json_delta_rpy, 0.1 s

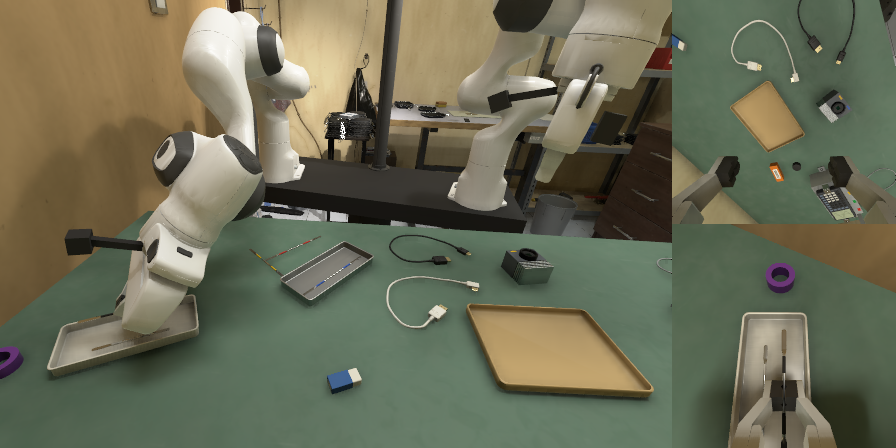R 867 -243 53, 43 -53 -73, -78 -63 0, 2. L 639 320 253, 5 -12 -99, -93 36 -9, 80. Camera 1141 134 396, -85 -20 -49, -25 97 3

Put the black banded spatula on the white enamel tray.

{"right": {"position": {"x": 0.0, "y": 0.1, "z": -6.0}, "rotation": {"roll": 0.0, "pitch": 0.0, "yaw": -0.2}, "grip": 0.00}}
